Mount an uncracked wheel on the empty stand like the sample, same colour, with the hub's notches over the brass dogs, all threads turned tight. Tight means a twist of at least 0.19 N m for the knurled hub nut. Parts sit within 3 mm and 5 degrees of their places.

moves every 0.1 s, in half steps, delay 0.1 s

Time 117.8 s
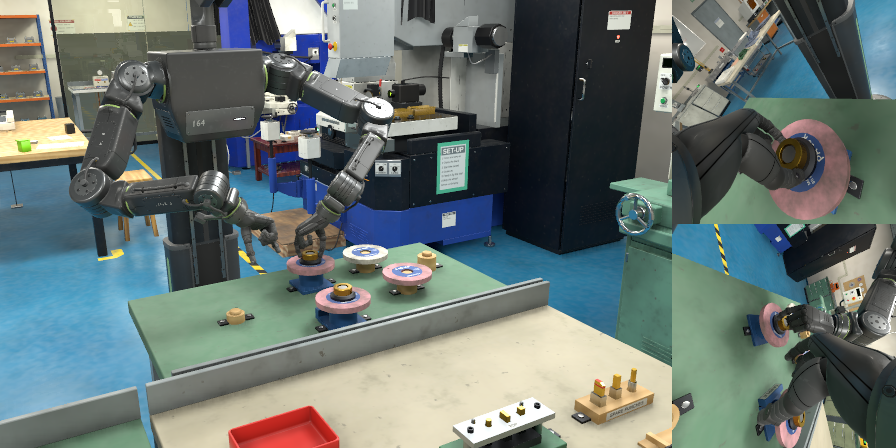C517 R455628595533592476558500581050t512496604i513582605m505536562r491534555l482533550e357591604 L479642631501600500600499498027t514487604i512434605m506462552r492465547l482465543e525564689

L495498505500358502500t499503500m500500505r500499504l500501502e514506589
L492496503497360504500t499501500m500500505r500501505l501502505e493544598
L490496501496360503500m500500505r500500503e470578603
L494496499496356501500t499500500r500500503l500500503
L500494498494352499500m500501503r500500502l500500502
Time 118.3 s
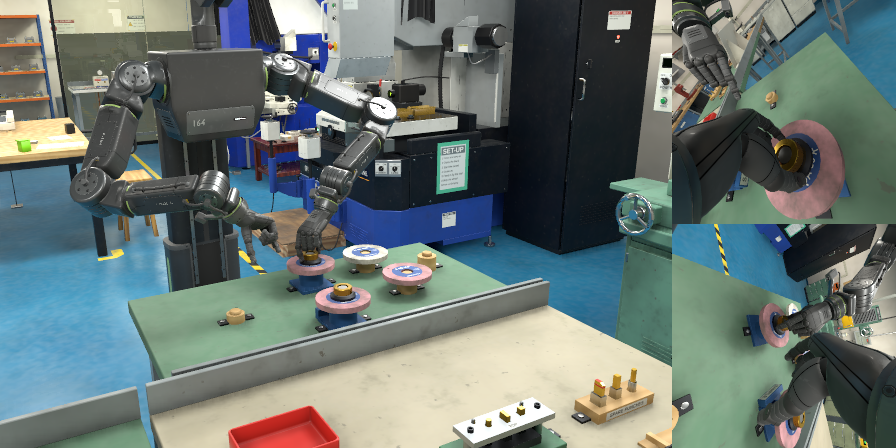C517 R455628595533592476558500581050t512496604i513582605m505536562r491534555l482533550e357591604 L478642632500600503560498580033t513491605i512430605m506462559r492466553l482467548e527568708

L504494497494348497500
L504494497494346497500
L504496499494372497500r500501501e419588499
L504496501496416497500
hold
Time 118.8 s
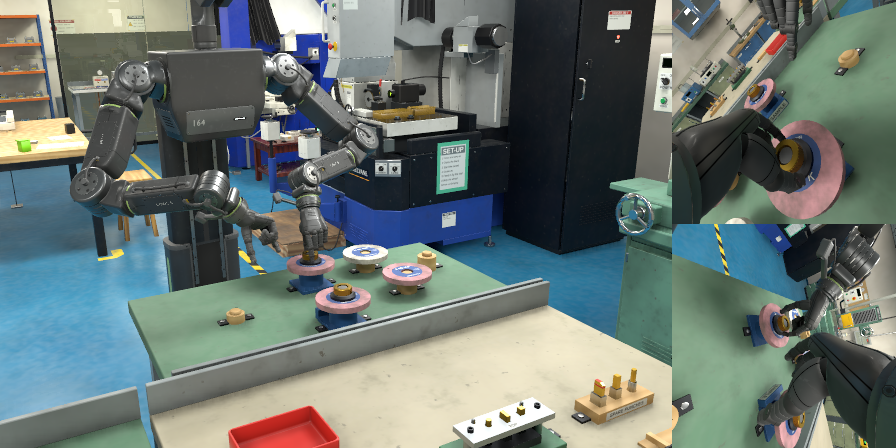C517 R455628595533592476558500581050t512496604i513582605m505536562r491534555l482533550e358591604 L478642632499600501467498594032t513491605i512430605m506463562r492466555l482467550e512588717

hold
hold
hold
Lt500497500i500504500
L498500502500502498500t500495500i500505500
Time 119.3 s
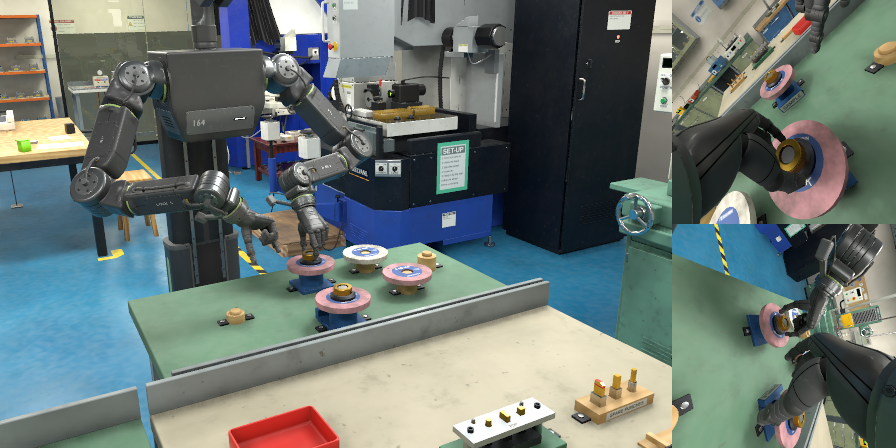C517 R455628595533592476558500581050t512496604i513582605m505536562r491534555l482533550e358591604 L479642632499600500450500587032t513491605i512430605m506463562r492467555l482467550e509591716

Lt500495500i500505500
L498500500500504500500t500496500i500505500
Lt500496500i500502500
L500498502500504500500t500496500i501500500
L500498502500512500500i501505499
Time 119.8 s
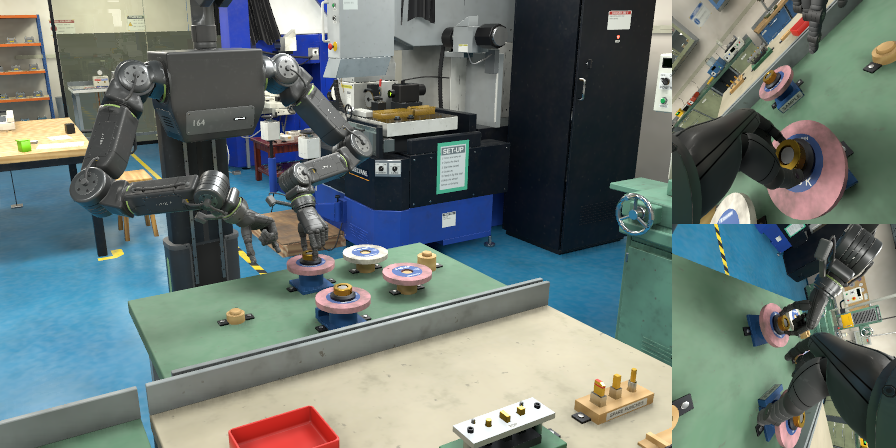C517 R455628595533592476558500581050t512496604i513582605m505536562r491534555l482533550e358591604 L479642632500600500452500588024t513486605i512436605m506463562r492467555l482467550e509591716

L498498502500524500500t501487498i502515498m500500498r500499498l500500499
L498500502500552500500t501479494i502523494m500500497r500500497l501500498
L498500502500580500500t501477493i503524493
L500498502500602500500t501476493i504525492m500500497r500500498l501500498
L500498502500610502500i504525493r500500498l500500498
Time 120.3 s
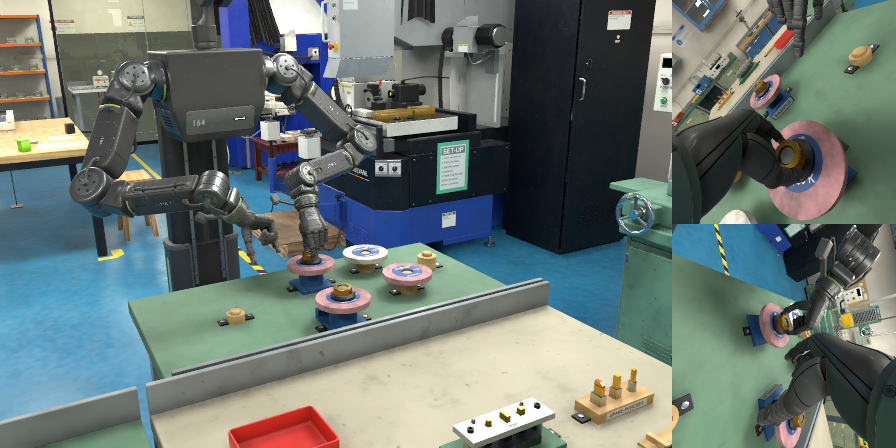C517 R455628595533592476558500581050t512496604i513582605m505536562r491534555l482533550e358591604 L479642632500600501473499596021t513484604i512437605m506463559r492466553l483467548e513587717

L497498504500612502500m500500497r500500498l500500498e563414468
L500498502498606502500r500500498l500500498
L502498502498578502500
Lm500500498r500500498l500499498
hold
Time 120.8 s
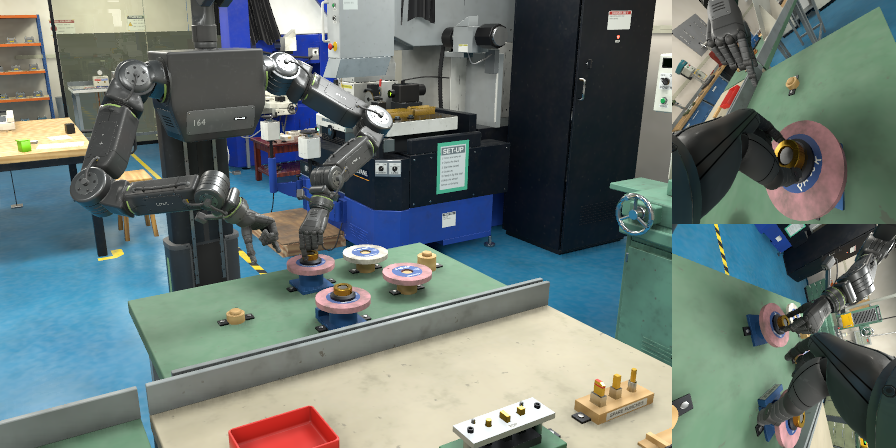C517 R455628595533592476558500581050t512496604i513582605m505536562r491534555l482533550e358591604 L479642632500600500544500590021t513484604i512438605m506463556r492466550l482467545e525571712

hold
Lm500499498r500499499l500499499
hold
L498498502500504500500
L498498502500512500500
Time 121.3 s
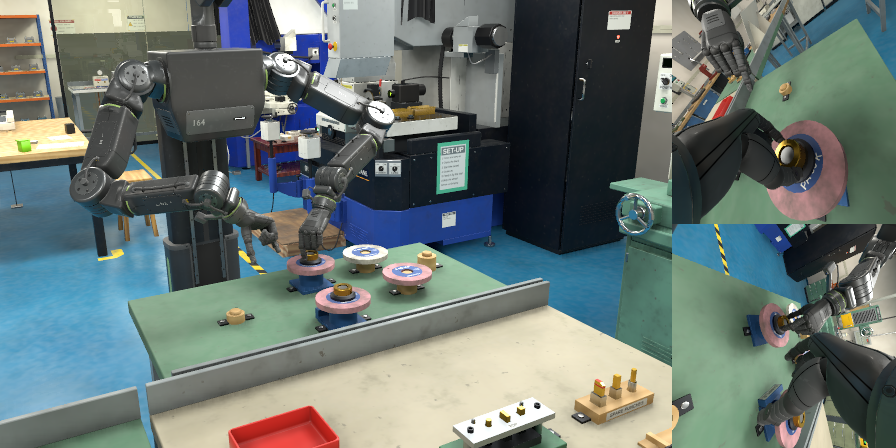C517 R455628595533592476558500581050t512496604i513582605m505536562r491534555l482533550e357591604 L479642632500600500550500586022t514484604i512437605m506462553r492466548l482466543e526569711

L498498502500524500500r499499499l500499499
L500498502500536500500
L498498502500546500500
L498498502500552500500
L498498502500554500500
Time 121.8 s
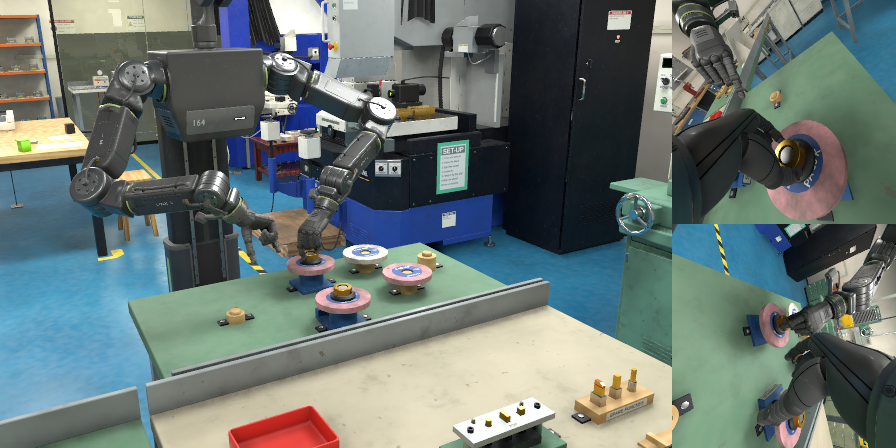C517 R455628595533591476558500581050t512496604i513582605m505536562r491534555l482533550e358591604 L479642632500600500567500575021t514484604i512437605m506462553r491465547l482465542e527566707

L498498500500554500500
L498498500500554500500
L498498500500556500500
L498498502498556500500t499476493r500499500
L498498502498556500500
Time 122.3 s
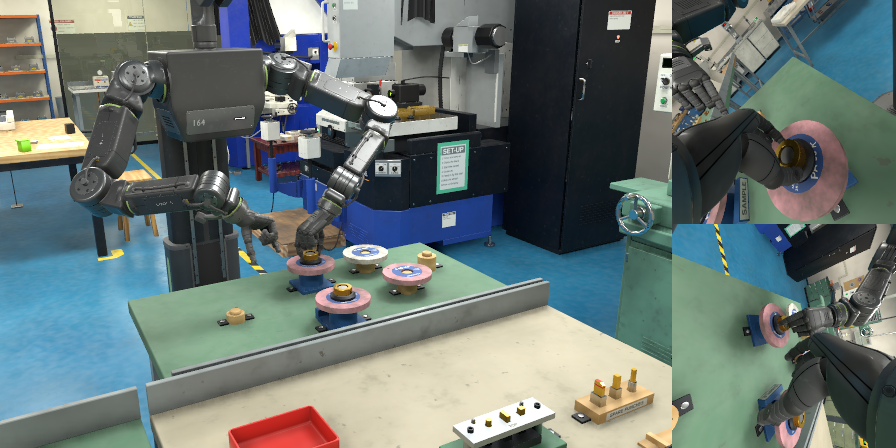C517 R455628595533591476558500581050t512496604i513582605m505536562r491534555l482533550e357591604 L479642632500600500589500545022t514484604i512438605m506462553r491465547l482465542e527564700

L498498502500554500500
L498498500500554500500
L498498500500554500500
L498498500500554500500e486502452
L498498500500554500500
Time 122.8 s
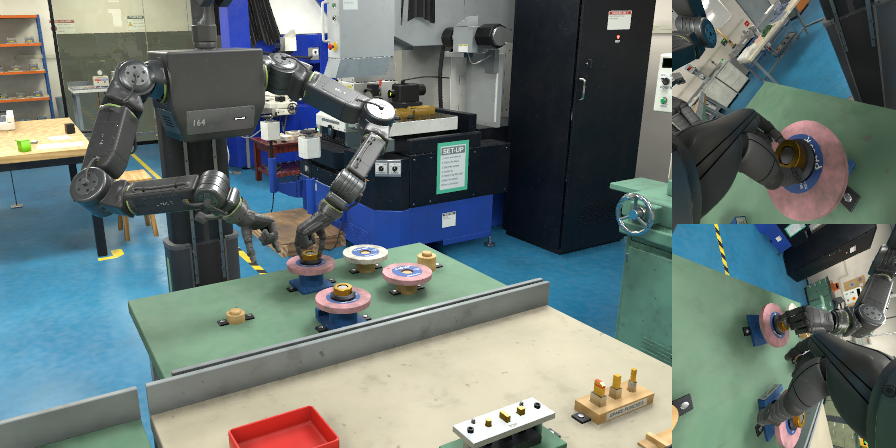C517 R455628595533592476558500581050t512496604i513582605m505536562r491534555l482533550e358591604 L479642632500600500600500510022t513484604i512438605m506462553r491464547l482465542e525566694

L498498500500554498500
L498498500500556498500
L498498502500556498500
L498498502500546500500
L498498502500530500500
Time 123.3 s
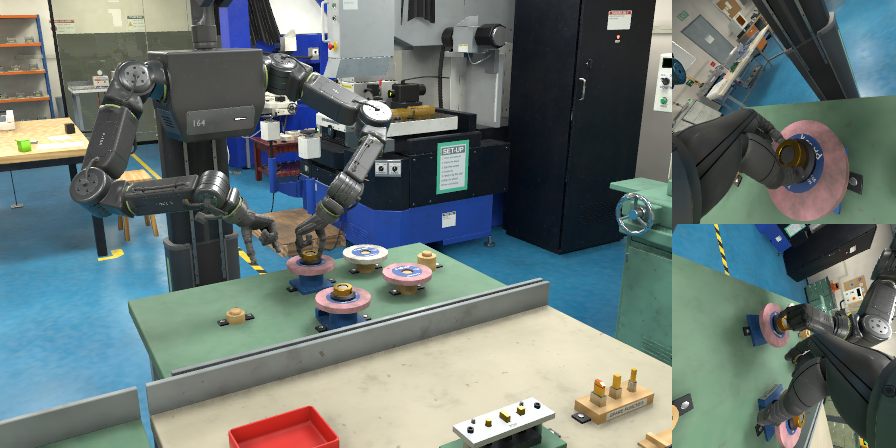C517 R455628595533592476558500581050t512496604i513582605m505536562r491534555l482533550e357591604 L479642632500600500596500473022t516484604i512438605m506462553r491464547l482465542e523566686

Lt495476493
hold
hold
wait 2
Lt493476493i505525492
L499498504
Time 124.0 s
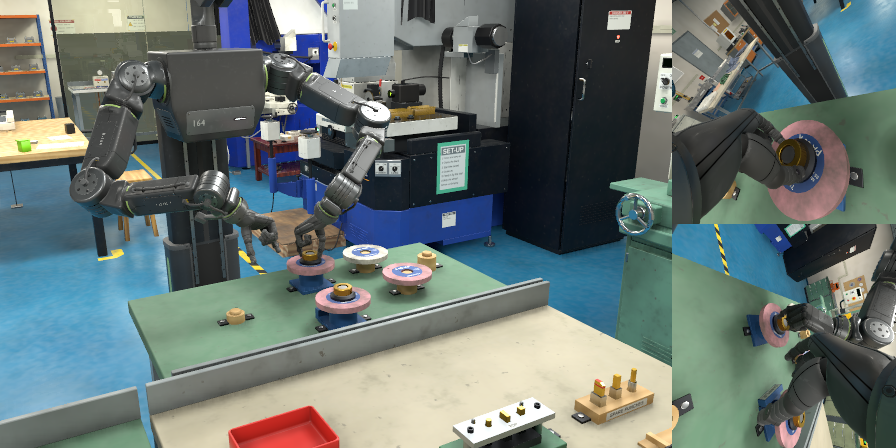C517 R455628595533592476558500581050t512496604i513582605m505536562r491534555l482533550e357591604 L479642632500600500593500465022t516484604i512438605m506462553r491464547l482465542e521566683

hold
hold
Lt495482496i502520495
L499496504t498494499i500507499
L499490504t500501500i500499500
L501480506498504500500
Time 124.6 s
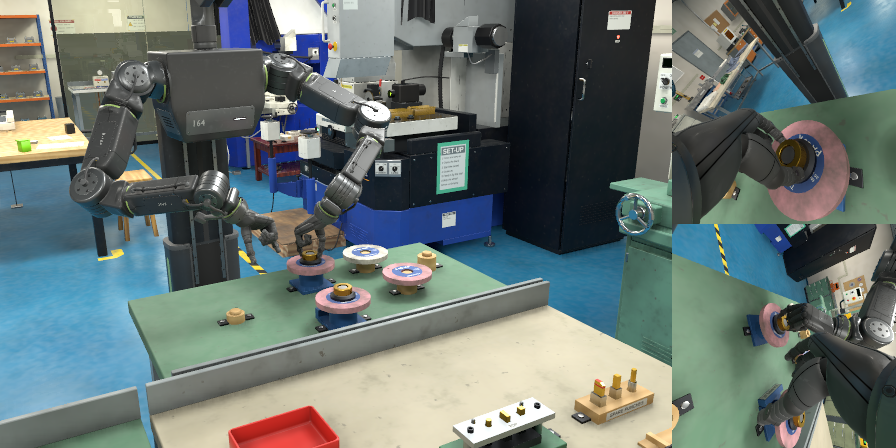C517 R455628595533591476558500581050t512496604i513582605m505536562r491534555l482533550e357591604 L479642632500600500594500465023t515485605i513437605m506462553r491464547l482465542e522566683

L504464513494508499500t500501500i501498500
L511450524490514499500t500502500i500498500
L521442539484522500500t500506500i500495500m500500501r500501501l500501501e533460541
L529440552478530501500t499509500i500491500m500501505r500500503l501502502
L534440563474536500500i500493500m500502506r500501503l500501503
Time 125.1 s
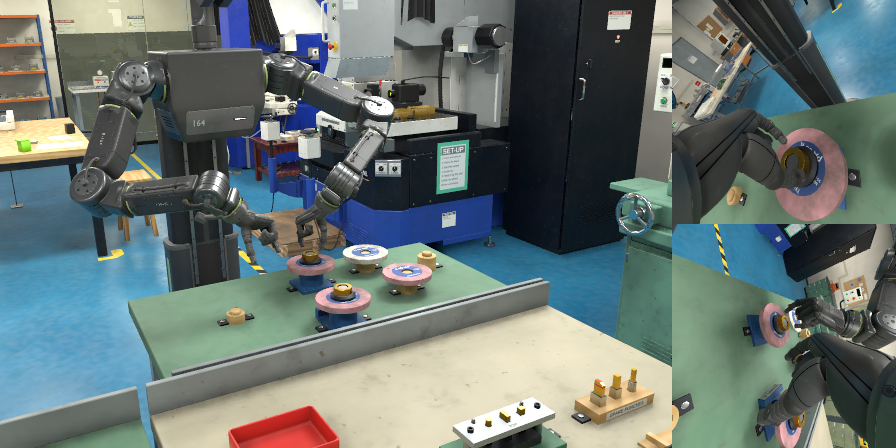C517 R455628595533591476558500581050t512496604i513582605m505536562r491534555l482533550e357591604 L480635634500600496591498459028t515489605i513433606m506462553r491464547l482465543e525562687

L537438568472538500500t498504500m500501506r500503504l501502504
L539438568472540500500t499501500m499500505r500502503l500501505e533442583
L539440568472540500500t499500500i499500500r500501503e527442584
L537442568472540500500e521444588
L534446563474536500500m500500501r500500502e513454586
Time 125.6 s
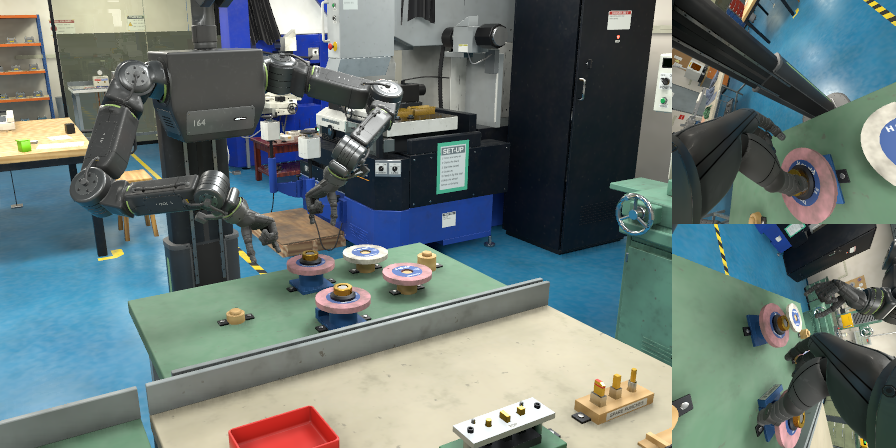C517 R455628595533592476558500581050t512496604i513582605m505536562r491534555l482533550e357591604 L488623647497597477578488438038t513495605i513426606m505464561r492467553l482467549e532552704

L527456552480530501500l501500501
L519468539486522500500
L511480522492514501500r500499501
hold
hold
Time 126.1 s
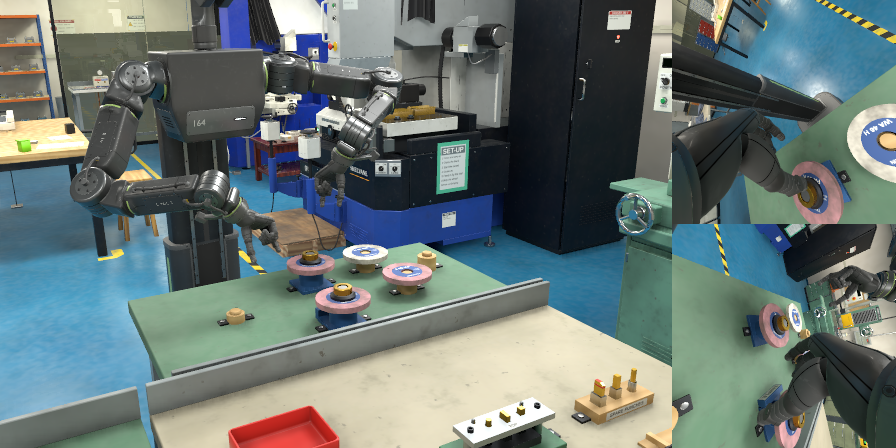C517 R455628596533591476558500581050t512496604i513582605m505536562r491534555l482533550e357591604 L493615656491593464564478427038t513495605i512426606m505464562r492467555l482467550e533545718

hold
hold
hold
hold
hold
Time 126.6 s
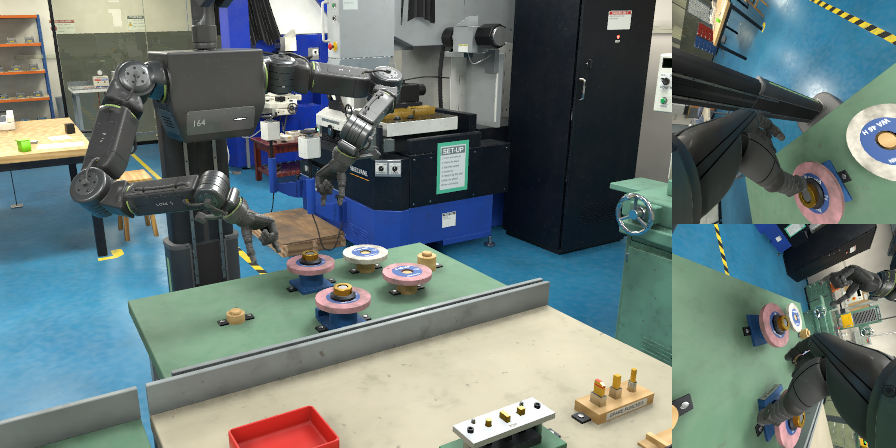C517 R455628595533592476558500581050t512496604i513582605m505536562r491534555l482533550e358591604 L493614656490593464564478426038t513495605i512426606m505464562r492466555l482467550e533545718

hold
hold
hold
hold
hold
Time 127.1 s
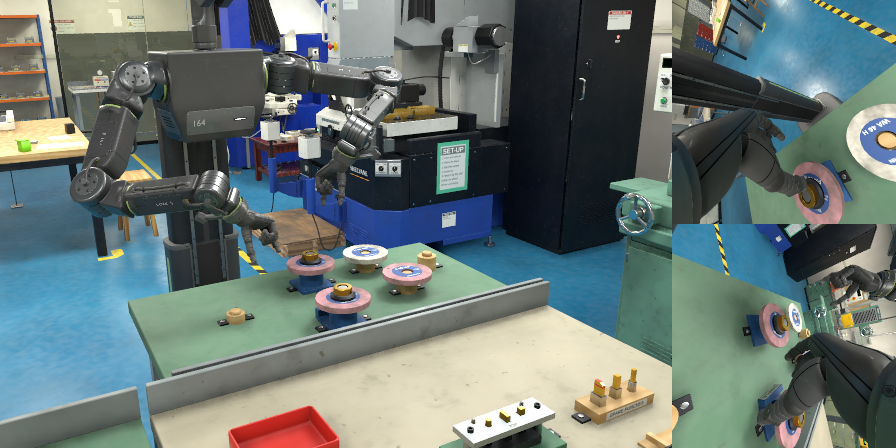C517 R455628595533592476558500581050t512496604i513582605m505536562r491534555l482533550e357591604 L493614656490593464564478426038t513495605i512426606m505464562r492466555l482467550e533545718

done
